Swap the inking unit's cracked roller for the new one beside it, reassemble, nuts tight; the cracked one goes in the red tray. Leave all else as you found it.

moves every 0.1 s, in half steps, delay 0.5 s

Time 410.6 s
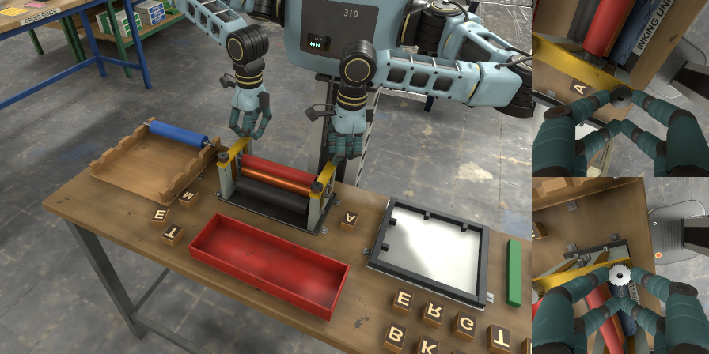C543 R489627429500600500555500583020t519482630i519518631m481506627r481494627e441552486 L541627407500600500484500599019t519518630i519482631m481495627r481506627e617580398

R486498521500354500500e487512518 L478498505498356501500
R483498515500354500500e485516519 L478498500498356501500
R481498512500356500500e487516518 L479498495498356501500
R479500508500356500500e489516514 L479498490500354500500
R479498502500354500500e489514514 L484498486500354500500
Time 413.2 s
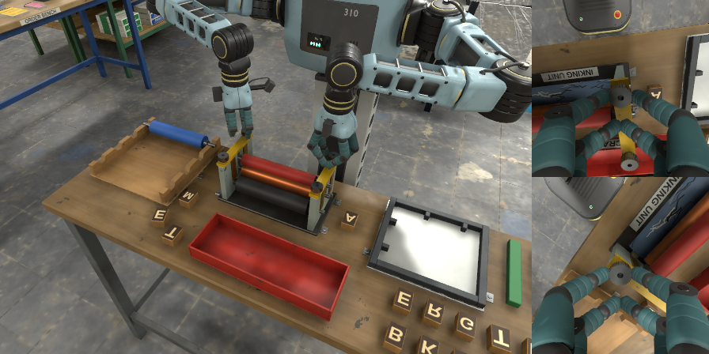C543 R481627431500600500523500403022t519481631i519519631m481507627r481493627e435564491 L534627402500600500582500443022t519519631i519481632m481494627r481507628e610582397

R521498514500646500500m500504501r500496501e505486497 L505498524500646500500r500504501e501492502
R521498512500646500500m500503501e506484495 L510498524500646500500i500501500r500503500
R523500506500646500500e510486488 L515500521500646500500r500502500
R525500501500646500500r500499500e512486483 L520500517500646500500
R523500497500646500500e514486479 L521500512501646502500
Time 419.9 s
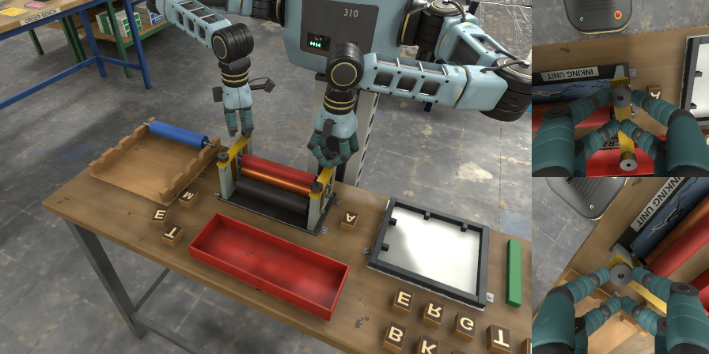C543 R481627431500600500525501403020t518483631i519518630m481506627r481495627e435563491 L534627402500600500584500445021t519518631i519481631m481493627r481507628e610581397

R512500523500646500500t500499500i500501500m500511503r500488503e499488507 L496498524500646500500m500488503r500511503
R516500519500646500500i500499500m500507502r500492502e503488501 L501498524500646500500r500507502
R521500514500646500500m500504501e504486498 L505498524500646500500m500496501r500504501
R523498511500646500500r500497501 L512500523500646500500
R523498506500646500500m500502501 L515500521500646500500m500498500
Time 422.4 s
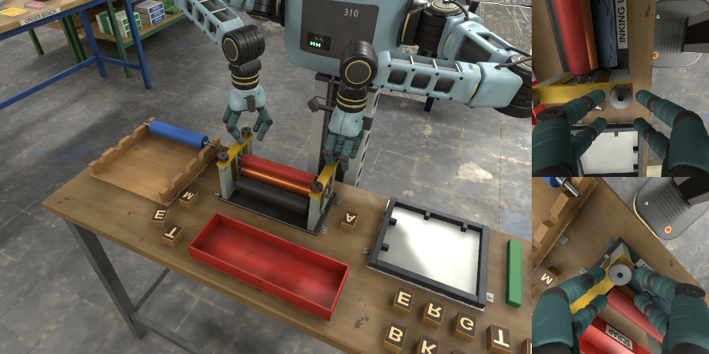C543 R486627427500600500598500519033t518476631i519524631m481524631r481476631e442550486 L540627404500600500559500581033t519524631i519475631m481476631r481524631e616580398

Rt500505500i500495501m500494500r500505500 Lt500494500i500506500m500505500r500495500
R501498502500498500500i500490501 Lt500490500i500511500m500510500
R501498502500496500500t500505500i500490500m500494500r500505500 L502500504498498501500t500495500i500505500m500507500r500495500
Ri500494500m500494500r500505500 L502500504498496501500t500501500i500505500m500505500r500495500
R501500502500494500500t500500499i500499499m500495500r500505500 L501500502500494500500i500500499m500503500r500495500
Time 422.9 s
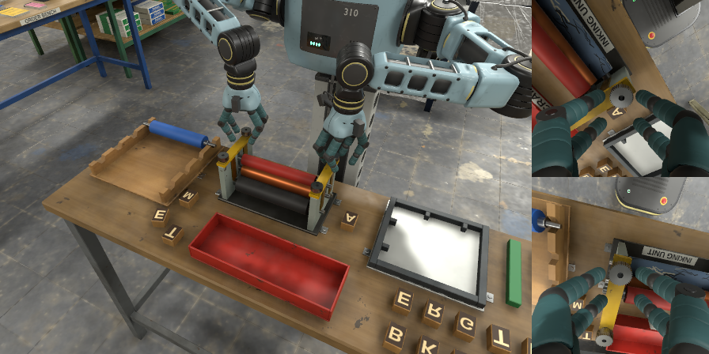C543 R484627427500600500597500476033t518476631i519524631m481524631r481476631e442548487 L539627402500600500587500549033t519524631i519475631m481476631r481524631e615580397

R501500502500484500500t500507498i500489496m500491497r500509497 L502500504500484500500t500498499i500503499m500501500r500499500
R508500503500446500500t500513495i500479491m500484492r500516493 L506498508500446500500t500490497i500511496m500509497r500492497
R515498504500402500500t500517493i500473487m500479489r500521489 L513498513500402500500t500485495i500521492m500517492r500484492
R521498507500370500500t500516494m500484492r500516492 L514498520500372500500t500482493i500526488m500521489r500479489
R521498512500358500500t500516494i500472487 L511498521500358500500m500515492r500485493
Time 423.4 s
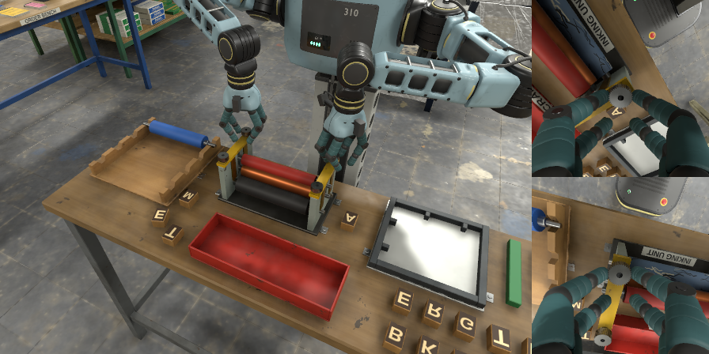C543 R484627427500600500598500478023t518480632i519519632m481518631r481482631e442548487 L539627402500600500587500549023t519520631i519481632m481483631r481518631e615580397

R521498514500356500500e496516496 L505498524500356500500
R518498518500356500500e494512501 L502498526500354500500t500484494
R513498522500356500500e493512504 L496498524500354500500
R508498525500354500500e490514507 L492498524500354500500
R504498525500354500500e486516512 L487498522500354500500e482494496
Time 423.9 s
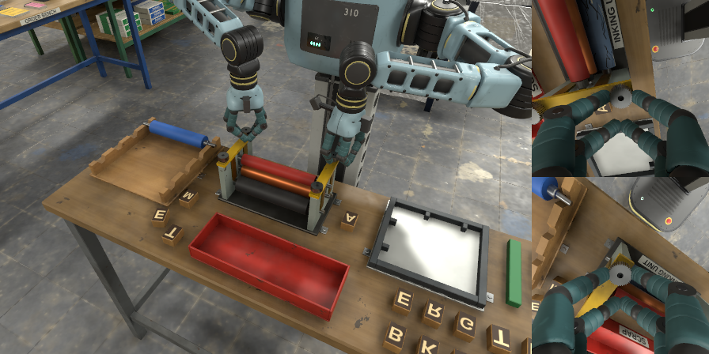C543 R486627427500600500597500524020t518482630i519518631m481505627r481494627e442550486 L541627404500600500555500583020t519518631i519482631m481495627r481507627e616580398

R499498525500354500500e485516514 L483498520500354500500
R494498523500356500500e486516516 L480498514500354500500
R489498523500354500500e485516519 L478498509500354500500
R485498519500354500500e485518519 L478498505500356500500
R483498515500354500500e485518519 L478498500500356500500
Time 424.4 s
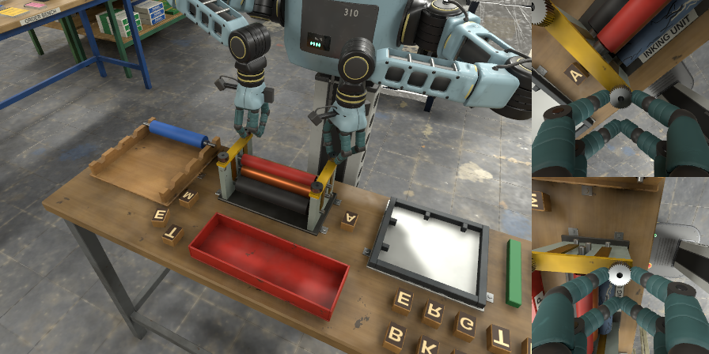C543 R490627431500600500526500597020t518482631i519517631m481505627r481494627e440553486 L541627408500600500454500589020t519518630i519482631m481495626r481506627e616581398

R480498510500356500500e487516518 L478498496498354501500
R479498506500356500500e489516514 L479498490498354501500
R479498502500354500500e490516512 L484498486498354501500
R479498497500354500500e493514508 L487498482500356500500
R480498492500354500500e494512505 L492498479500354500500
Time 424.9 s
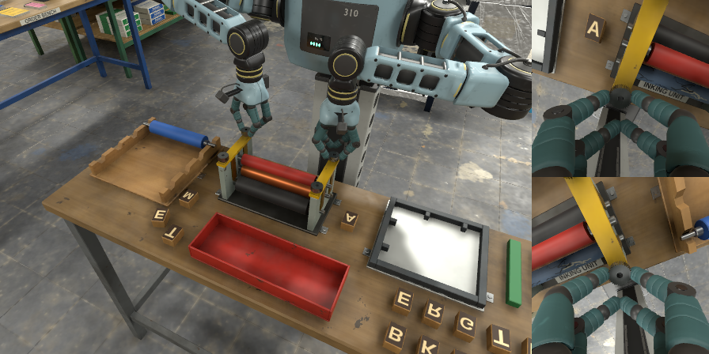C543 R488627435500600500427500569020t519482631i519517631m481505627r481494627e437557490 L537627411500600500400500501019t519518630i519482631m481495626r481506627e611580397

R483498488500354500500e497512499 L496498479500354500500
R487498484500354500500e499512494 L501498479500354500500
R491498482500354500500e502510490 L505498479500356500500
R495498480500354500500e503510487 L511498481500356500500
R500498482500362500500e505508484 L514498484497364499500
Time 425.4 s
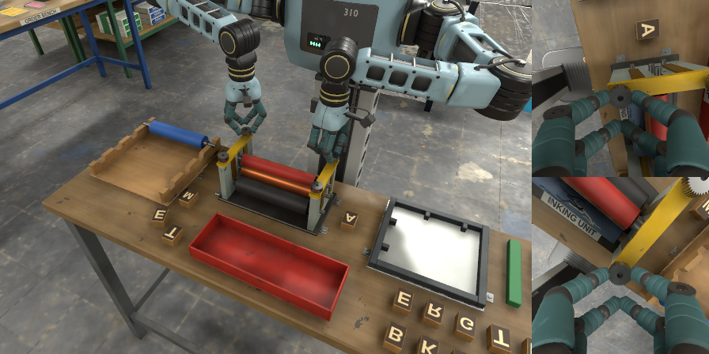C543 R484627436500600500405500469020t518482631i519517631m481505627r481494627e435560494 L533627409500600500451500413019t519518630i519482631m481495626r481506627e608580396

R501498488500402500500 L511498490499402498500
R502498495500448500500 L507498496500448500500
L503498501500482500500
L501498502
hold
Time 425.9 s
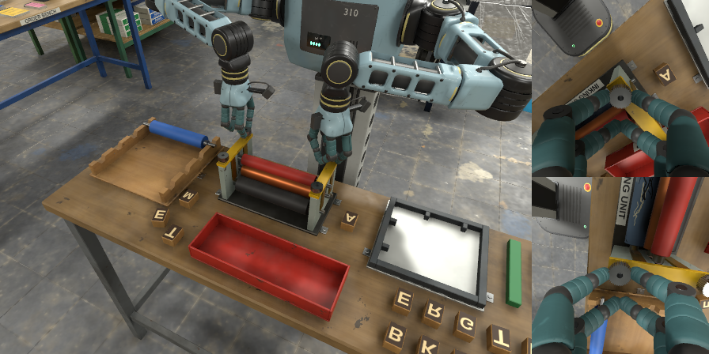C543 R481627433500600500482500402020t518482631i519517631m481505627r481494627e434562493 L533627404500600501553501415019t519518630i519482631m481495626r481506627e609580397

Rt500512496i500479492m500491496r500509496 Lt500488496i500520492m500509496r500491496
R500500504500504500500t500504499i500493498m500497499r500503499 L499500503500504500500t500496499i500507498m500503499r500497499
R500502504500514500500t500499500i500501500m500501500r500499500 L499502503500514500500t500501500i500499500m500499500r500501500
R499502512500552500500t500497500i500503500m500503500r500497500 L495502507500554500500t500503500i500497500m500497500r500503500
R500502518500596500500t500495500i500504500m500505500r500495500 L489502514500598500500t500505500i500495500m500495500r500505500
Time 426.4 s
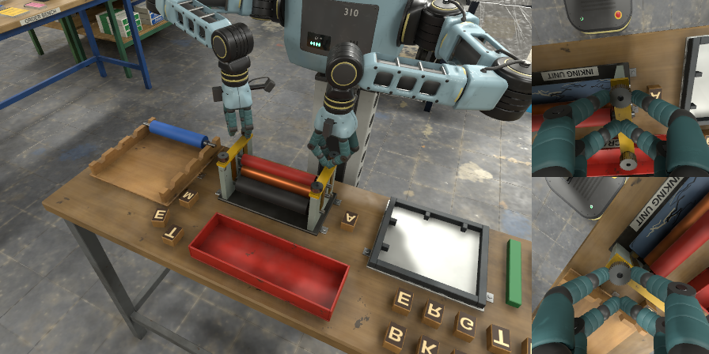C543 R481627431500600500525500403020t518482631i519517631m481505627r481494627e435563491 L534627402500600500584500446019t519518630i519482631m481495626r481506627e610580397

R503500523500630500500t500493500i500506499m500512502r500489502e496494513 L488500520500630500500t500506500i500495500m500488502r500511502
R507498523498642501500t500497500i500504499m500513503r500488503e497488513 L491498522500642500500t500503500m500487503r500512503
R513498522500646500500i500502499m500512503r500489503e501486506 L496498524500644500500i500498500m500488503r500511503
R517498521500646500500r500493502e503490501 L502498526500646500500t500499500m500492502r500507502
R521498514500646500500m500505501r500495501e504488496 L505500524501646502500r500504501
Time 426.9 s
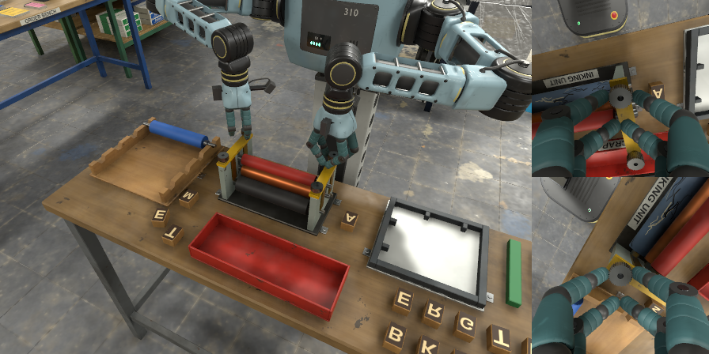C543 R481627432500600500509500400025t518480631i519521632m481507627r481492627e435563491 L534627403500600500573500432025t519521631i519479631m481493627r481509627e610581397

R521500512500646500500e507488492 L511500521501646502500r500503501
R523500506500646500500e508486489 L514500520500646500500
R523498502500646500500e511486486 L520498517500646500500
R523498497500646500500e514488479 L522498513500646500500
R522498491500646500500e517486476 L524500508500644500500
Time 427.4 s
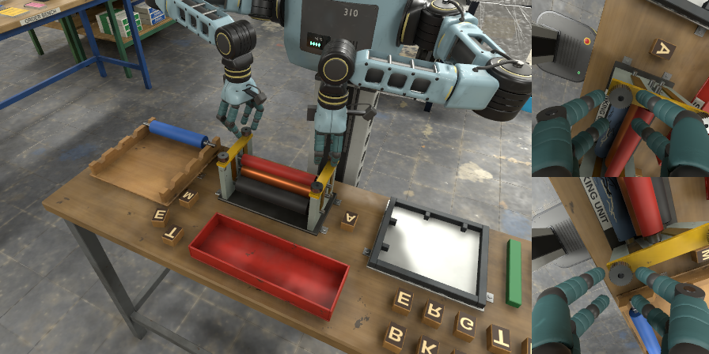C543 R483627436500600500418500443033t518476631i519524631m481522630r481478631e434561494 L532627407500600500478500402033t519524631i519475631m481478630r481522631e607581396

R520500486500646500500e517486476 L524500504500644500500
R516500483500646500500e518484478 L524500499500646500500
R512500483500646500500 L521498494500646500500
R506498481500646500500 L520498490500646500500
R501498479498646501500 L517498485500646500500
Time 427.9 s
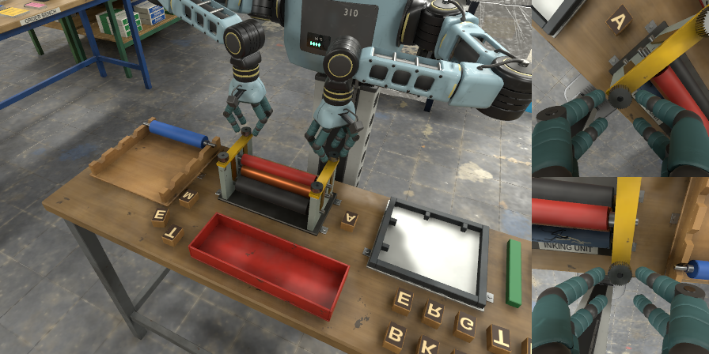C543 R487627436500600500411500545033t518476631i519524631m481524631r481476631e436558492 L535627411500600500404500473032t519524631i519475631m481477631r481524631e610580397

R498498479500646500500e515484486 L513500482500646500500
R493498481500646500500 L508500480500646500500
R489498483500646500500 L504498480500646500500
R484500486500646500500 L498498479500646500500e500494500
R479500490500646500500 L494498479500646500500e495490498
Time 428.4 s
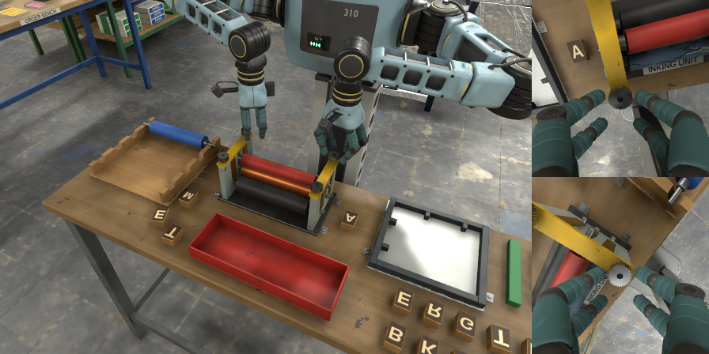C543 R490627432500600500497500600033t518476631i519524631m481524631r481476631e439555487 L540627410500600500430500572032t519524631i519475631m481477631r481524631e614580397

R478500496500646500500 L488500481500646500500
R479500499500638500500e504482507 L488500486500638500500
R485498501500598500500e504484504 L489498492500598500500
R492498502 L494498496500552500500
L498500501
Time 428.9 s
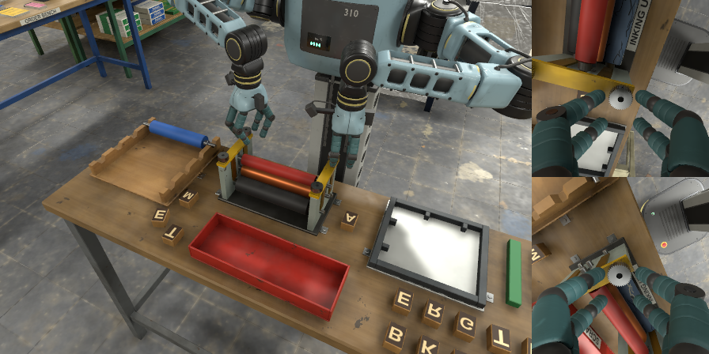C543 R488627428500600500587500550033t518476631i519524631m481524631r481476631e441552486 L541627405500600500530500595032t519524631i519475631m481477631r481524631e617580398

hold
R501498502501500502500
hold
hold
Rt500505500i500495500m500495500r500505500 Lt500495501i500506500m500505501r500494500
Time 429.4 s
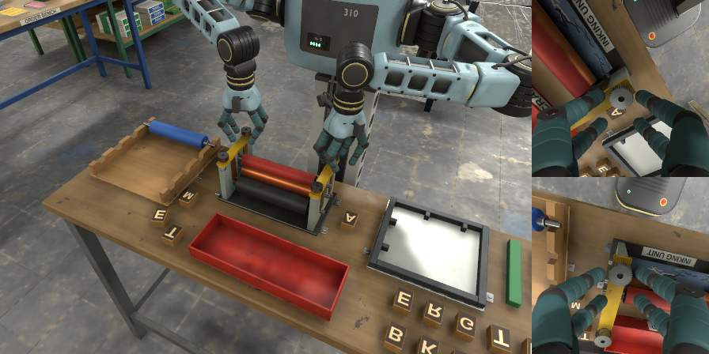C543 R484627427500600500597500477033t518476631i519524631m481524631r481476631e442549487 L539627402500600500587500549032t519524631i519475631m481477631r481524631e615579397

R501500502500498500500t500502500i500498500m500498500r500502500 L501498502500498500500t500490501i500510500m500509501
R501500502499496498500t500506499i500490498m500490498r500510498 L501498502500496500500t500495500i500505500m500504500
Rt500504500i500496500m500496500r500504500 Lt500499500i500506500m500506500r500494500
R501500502500494500500i500496500m500496500r500504500 L501500502498494501500t500494498i500506498m500505498r500495498
R504498503500486500500t500498501i500502501m500498501r500503501 L502500504498484501500t500487496i500515495m500514495r500487495
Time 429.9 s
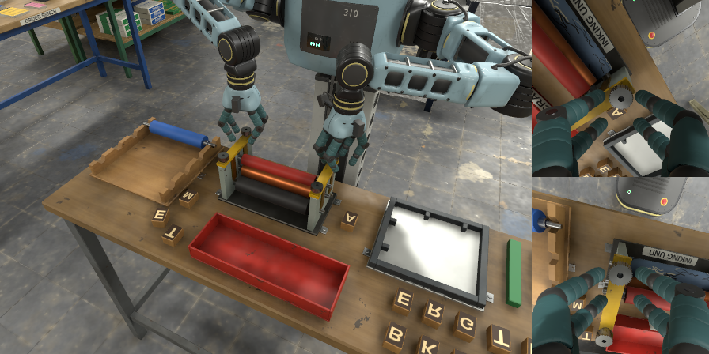C543 R484627427500600500597500477033t518476631i519524631m481524631r481476631e442548487 L539627402500600500587500548032t519524631i519476631m481477631r481524631e615579397

R511500504500446500500t500502499i500496499m500497499r500503499 L509500509500446500500t500481492i500523489m500520490r500480490
R518500504500402500500t500509497i500486495m500489496r500511496 L512498514500404500500t500481492i500525488m500519490r500481491
R521500505500370500500t500515494i500478491m500481491r500519491 L512498519500372500500m500512493
R521498510498358501500t500516494i500477490m500481491r500519491 L511498521500358500500m500511494r500489494
R521498514499356498500t500516494i500477490e496514496 L505498524500354500500
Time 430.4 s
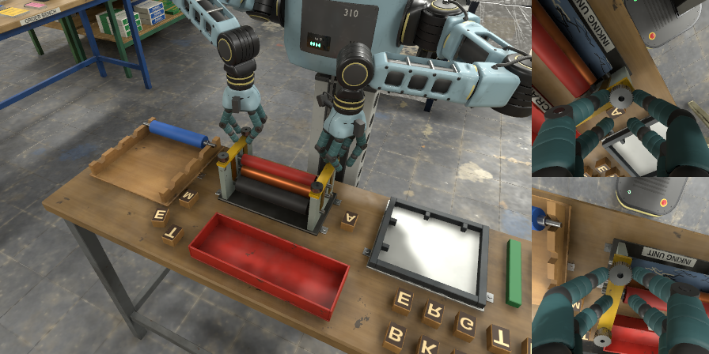C543 R484627427500600500598500479023t518481631i519520631m481517630r481483631e442549487 L539627402500600500586500551021t519519632i519482632m481486630r481515630e615579397

R518498518500356500500e492512502 L501498524500354500500
R513498521500356500500e493512504 L496498524500354500500
R509498522500354500500i500477490e490514507 L491498522500354500500
R504498525500354500500e487516511 L488498520500354500500
R499498525500354500500e487516513 L484498517500354500500
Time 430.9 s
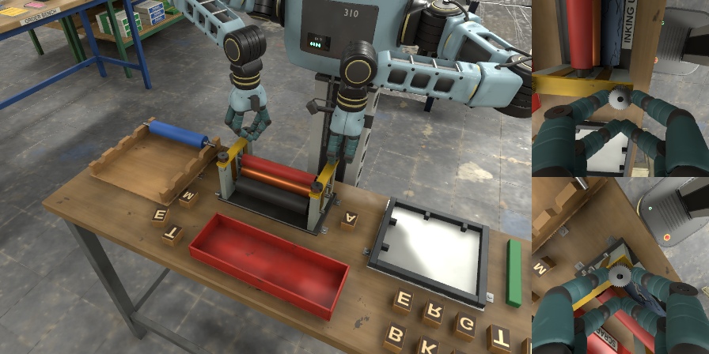C543 R488627428500600500585500553020t519482630i519517630m481506627r481494627e442552486 L541627405500600500527500596019t519517631i519482631m481495627r481506627e617580398

R495498525500356500500e486516516 L480498514500354500500
R491498522500354500500e483516520 L479498511498354501500
R488498520500354500500e485516519 L478498505498354501500
R484498517500354500500e485516519 L478498500498354501500
R481498512500356500500e487516518 L479498495500354500500
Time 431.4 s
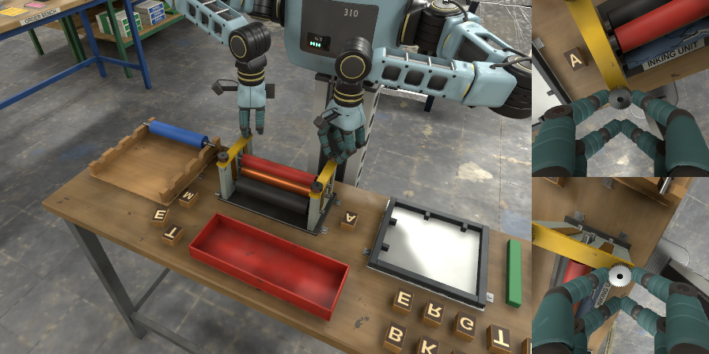C543 R490627432500600500493500600020t519482630i519517630m481506626r481494627e440554487 L540627410500600500428500569019t519517631i519482631m481495627r481506627e615580398

R479498508500356500500e489516514 L482498491500356500500
R479498502500354500500e490516512 L484498486500356500500
R479498497500354500500e493514508 L487498484498356501500
R481498494500354500500e496510504 L493498481498354501500
R481498489500354500500 L496498479498354501500
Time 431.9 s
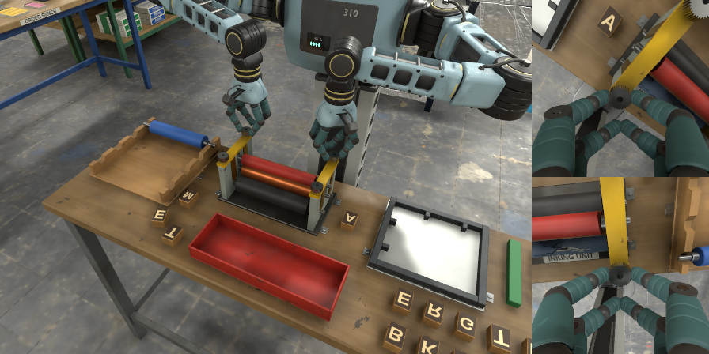C543 R487627436500600500409500542020t519482630i519518631m481506626r481494627e436558491 L535627411500600500405500470019t519517631i519482631m481495627r481506627e610580397

R486498485500354500500 L501498479500354500500
R489498483500354500500 L506498481500354500500
R495498480500354500500 L511498481500354500500
R497498481500362500500e505506484 L514498484500362500500t500484494
R500496487500402500500 L511494490500402500500
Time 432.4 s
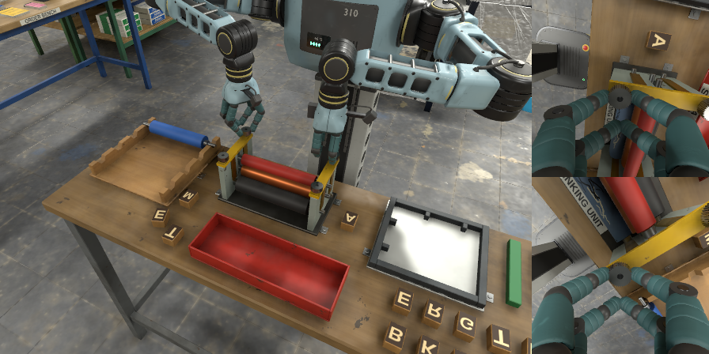C543 R483627435500600500420500440020t519482630i519518631m481506626r481494627e434561494 L532627407500600500481500402019t519517631i519482631m481495627r481506627e607580396

R502494495 L507492496
R502492499 L503490501
R501490502 L499492503
L499494503
Li500526487
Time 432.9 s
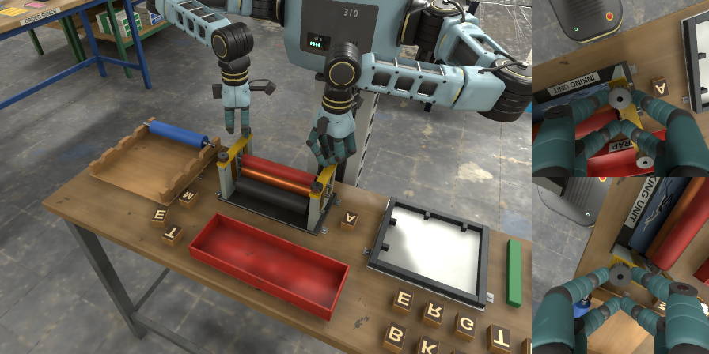C543 R481627431500600501512501401020t519482630i519518631m481506626r481494627e435564492 L534627403500600500576500435019t519517631i519482631m481495627r481506627e609581397

hold
hold
R499496503 L501496502
R501492502i501476489 L501492502
R501484502 L501484502
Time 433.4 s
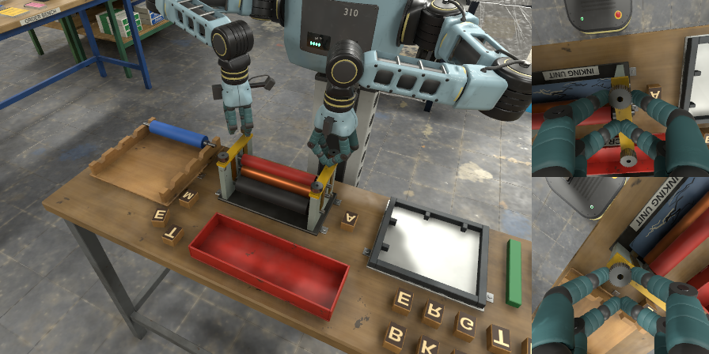C543 R481626431500600501525501403020t519482630i519518631m481506626r481494627e435563491 L534626402500600500584500445019t519517631i519482631m481495627r481506627e610581397

R499480503 L503478501
R494482505500508500500 L508476498500504500500
R485488510500520500500 L517478494500510500500
R467498519500544500500 L531486487500520500500
R449504528500566500500 L546494477500530500500
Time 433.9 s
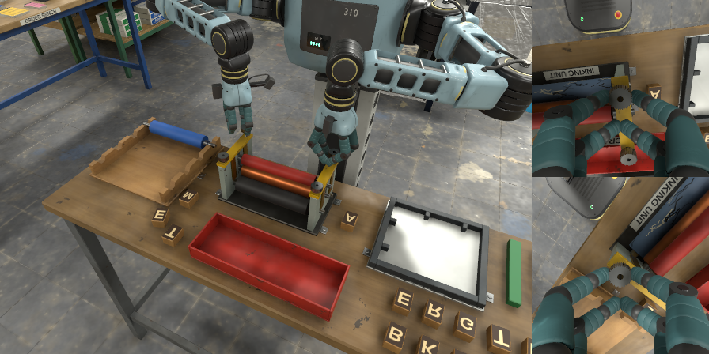C543 R481625431500600501525501403020t519482630i519518631m481506626r481494627e435563491 L534625402500600500584500445019t519517631i519482631m481495627r481506627e610580397

R429512538500594500500 L565508465499544498500
R415518545500616500500e473514581 L581518457499554498500
R409522550500628500500e478514585 L590528452499562498500
R411526549501634502500e481516583 L594534451500564500500
R414528548501634502500e487522576 L597544452500564500500
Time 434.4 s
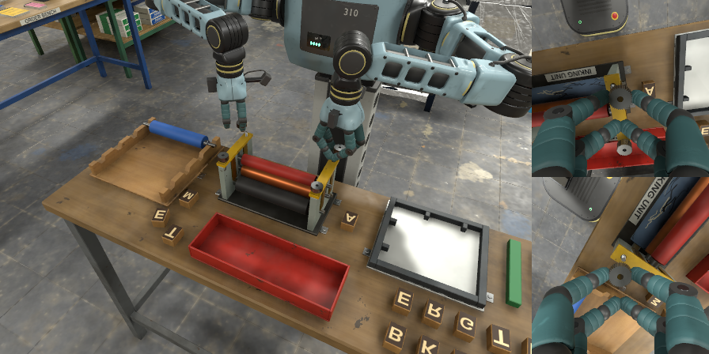C543 R477623432500600500509501400020t519482630i519518631m481506626r481494627e434562494 L537621401500600500579501439019t519517631i519482631m481495627r481506627e612579397

R416532542501634502500e491522567 L597552452500564500500
R417536539501634502500e495522561 L599562452499564498500
R418538537501634502500e497522553 L597566453499564498500
R418542532501634502500e499524543 L588572461497564499500
R418544528501634502500e501520533 L574572469497564499500
